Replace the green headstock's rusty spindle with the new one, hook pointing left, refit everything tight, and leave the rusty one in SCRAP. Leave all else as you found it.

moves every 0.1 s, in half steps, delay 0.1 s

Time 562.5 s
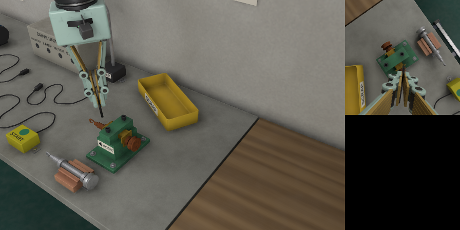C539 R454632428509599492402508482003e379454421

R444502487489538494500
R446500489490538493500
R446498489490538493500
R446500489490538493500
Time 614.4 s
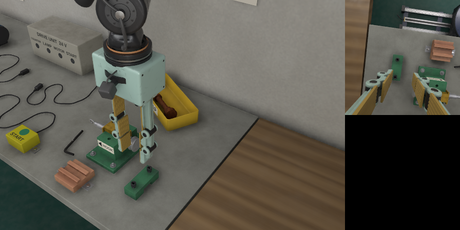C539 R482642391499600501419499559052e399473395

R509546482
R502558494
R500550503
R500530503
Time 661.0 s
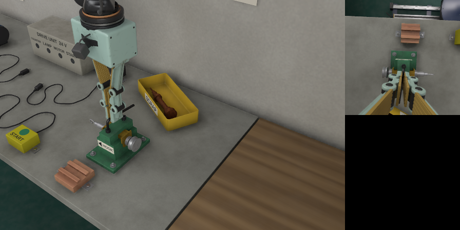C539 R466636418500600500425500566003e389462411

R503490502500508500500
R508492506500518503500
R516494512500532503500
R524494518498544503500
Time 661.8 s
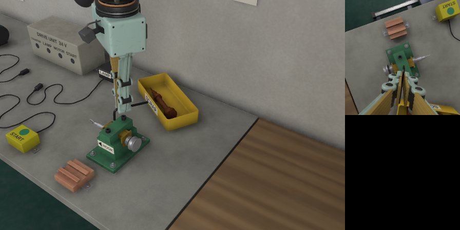C539 R472633423497600499460500592003e392465414

R521504516500538500500
R511504509500524500500
R506502505
R502500501501502498500
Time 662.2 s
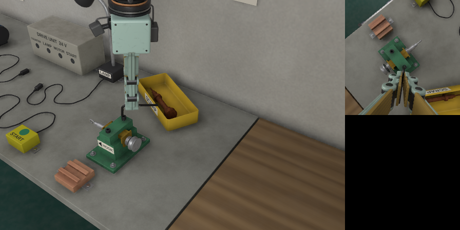C539 R477634426495600499488500599003e395469415

hold
hold
R500504500
R500508500
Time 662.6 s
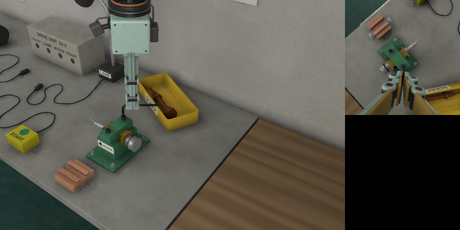C539 R477634426496600500489500599003e395469415

R500508500
R500504500500502500500
R501504498500508500500
R502504497500516500500
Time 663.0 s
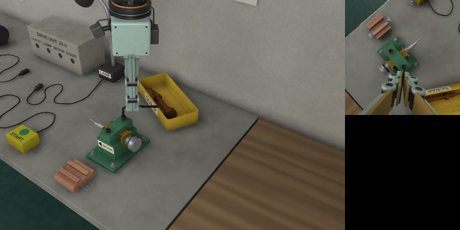C539 R477635426496600500489500599003e395469415

R504504495500520497500
R504502495499522494500
R499500494500522493500
R498496496499518492500
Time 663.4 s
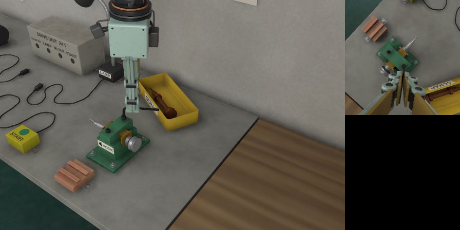C539 R477636425497600500503500600003e395469415

R497496500499502492500
R498498503499488492500
R498498503498488496500
R499498502498494499500
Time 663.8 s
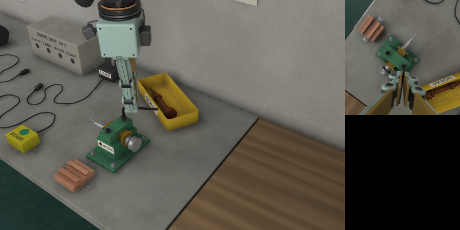C539 R476635425504600500506500600003e392465415

R502500501
hold
hold
hold
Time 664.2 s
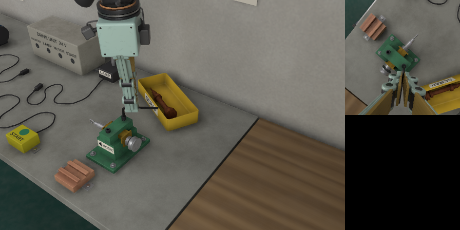C539 R476635426504600500503500600003e392465415

R500500500
R500502500500500500510
R500502500500500500508
hold
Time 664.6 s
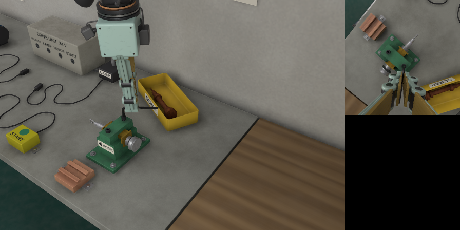C539 R476635426505600500503500600003e392465415

hold
hold
R498494499
R498488499
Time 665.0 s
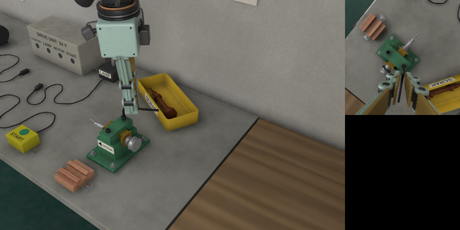C539 R476635426505600500503500600014e392465415

R500484500
R500484503502500501486
R499490512
R497496523500500503500
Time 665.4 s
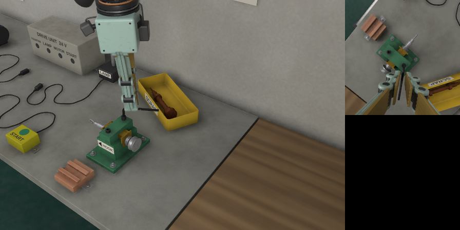C539 R476632426505600500503500600014e390464415

R497502543499500504500
R496500555500500507500
R495500546
R498502532500498503500
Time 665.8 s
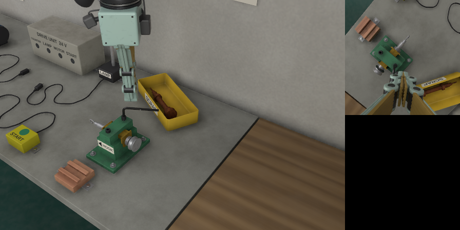C539 R475632434502600500503500600000e391465419

R509510512502494501500
R518520496502488501500
R523526483502484501500
R526524472500484500500
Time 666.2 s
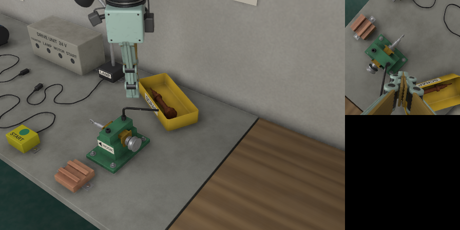C539 R477634437500600500499500600000e393468422

R530514448500484500500
R524504423501484498500
R498500410501484498500
R465500418501484498500
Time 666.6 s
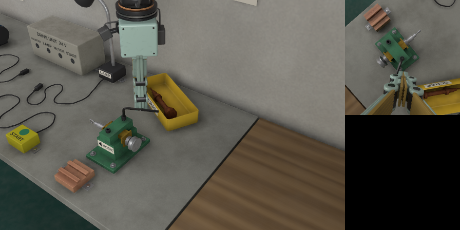C539 R483637427499600500486500599000e397472416

R435500440498484499500
R416498468498484499500
R411498507497484500500
R418498538497484500500
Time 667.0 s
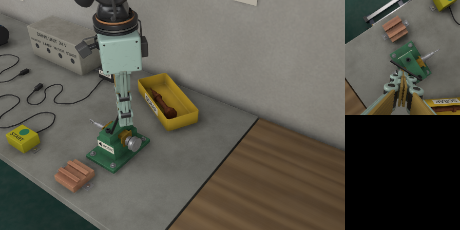C539 R471637414501600501475499597000e392465407

R442500569498484503500
R470500585498484503500
R509500590499484504500
R541500582499484504500
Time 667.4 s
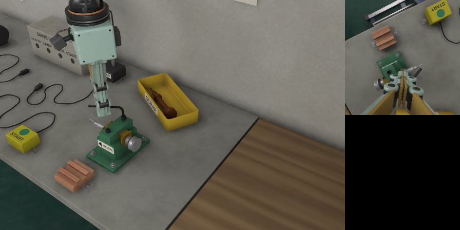C539 R458637425502600500463501593000e386459415

R571500555500484503500
R586504529502484501500
R589500490503484500500
R581502456504484498500
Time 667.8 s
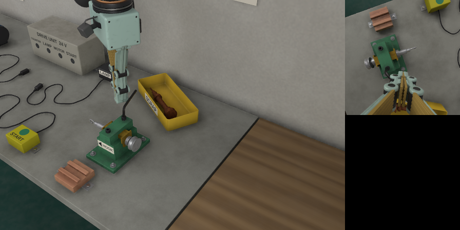C539 R471637438499600498453501588000e392467423

R553502427504484498500
R525500411502484497500
R485500411501484496500
R454498422501484496500
